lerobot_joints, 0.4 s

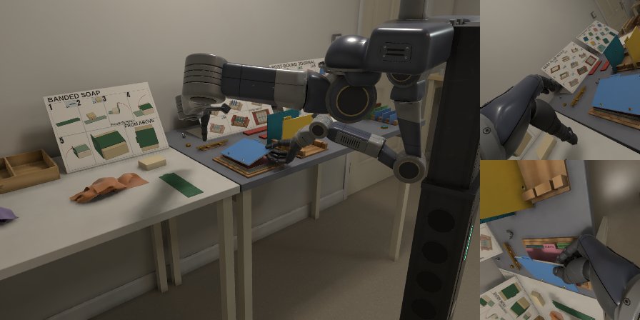R joints 6 -4 -19 108 -11 -55 169, 522 -143 67, 96 28 -9, 0 -32 -95, 0, tips 15 40 125, 20 55 126, 5 54 125, -12 53 121, -28 51 110. L joints 35 96 -117 71 16 22 79, 643 61 193, 30 -44 -85, -48 70 -53, 96, tips 15 12 123, 21 -106 124, 4 -106 125, -13 -107 122, -28 -104 102. Torso joints 633. Base. Camera -256 995 583, 58 -72 -38, -78 -62 -2
{"right_j1.pos": 5.9, "right_j2.pos": -4.1, "right_j3.pos": -18.9, "right_j4.pos": 108.4, "right_j5.pos": -11.1, "right_j6.pos": -55.3, "right_j7.pos": 168.8, "right_grip.pos": 0, "right_thumb_x.pos": 14.8, "right_thumb_y.pos": 39.9, "right_thumb_z.pos": 124.6, "right_index_x.pos": 19.7, "right_index_y.pos": 54.6, "right_index_z.pos": 125.7, "right_middle_x.pos": 4.6, "right_middle_y.pos": 54.3, "right_middle_z.pos": 125.0, "right_ring_x.pos": -11.9, "right_ring_y.pos": 53.1, "right_ring_z.pos": 121.4, "right_little_x.pos": -27.9, "right_little_y.pos": 51.0, "right_little_z.pos": 109.6, "left_j1.pos": 35.5, "left_j2.pos": 95.7, "left_j3.pos": -116.9, "left_j4.pos": 71.2, "left_j5.pos": 16.3, "left_j6.pos": 22.4, "left_j7.pos": 79.5, "left_grip.pos": 100, "left_thumb_x.pos": 15.0, "left_thumb_y.pos": 12.0, "left_thumb_z.pos": 123.1, "left_index_x.pos": 21.1, "left_index_y.pos": -105.7, "left_index_z.pos": 124.2, "left_middle_x.pos": 4.0, "left_middle_y.pos": -106.2, "left_middle_z.pos": 125.3, "left_ring_x.pos": -12.5, "left_ring_y.pos": -106.9, "left_ring_z.pos": 121.6, "left_little_x.pos": -28.1, "left_little_y.pos": -104.4, "left_little_z.pos": 102.2, "t1.pos": 633.3, "forward.pos": 0.0, "left.pos": 0.0, "turn_left.pos": 0.0}

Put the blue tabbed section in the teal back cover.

{"right_j1.pos": 4.1, "right_j2.pos": -0.5, "right_j3.pos": -21.0, "right_j4.pos": 106.9, "right_j5.pos": -17.1, "right_j6.pos": -62.8, "right_j7.pos": 171.0, "right_grip.pos": 0, "right_thumb_x.pos": 17.4, "right_thumb_y.pos": 64.6, "right_thumb_z.pos": 113.9, "right_index_x.pos": 19.6, "right_index_y.pos": 39.5, "right_index_z.pos": 119.3, "right_middle_x.pos": 4.7, "right_middle_y.pos": 50.3, "right_middle_z.pos": 123.4, "right_ring_x.pos": -11.7, "right_ring_y.pos": 51.9, "right_ring_z.pos": 120.9, "right_little_x.pos": -28.0, "right_little_y.pos": 51.0, "right_little_z.pos": 109.7, "left_j1.pos": 35.5, "left_j2.pos": 95.7, "left_j3.pos": -116.9, "left_j4.pos": 71.2, "left_j5.pos": 16.3, "left_j6.pos": 22.4, "left_j7.pos": 79.5, "left_grip.pos": 100, "left_thumb_x.pos": 15.0, "left_thumb_y.pos": 12.0, "left_thumb_z.pos": 123.1, "left_index_x.pos": 21.1, "left_index_y.pos": -105.7, "left_index_z.pos": 124.2, "left_middle_x.pos": 4.0, "left_middle_y.pos": -106.2, "left_middle_z.pos": 125.3, "left_ring_x.pos": -12.6, "left_ring_y.pos": -106.9, "left_ring_z.pos": 121.6, "left_little_x.pos": -28.2, "left_little_y.pos": -104.4, "left_little_z.pos": 102.2, "t1.pos": 633.3, "forward.pos": 0.0, "left.pos": 0.0, "turn_left.pos": 0.0}
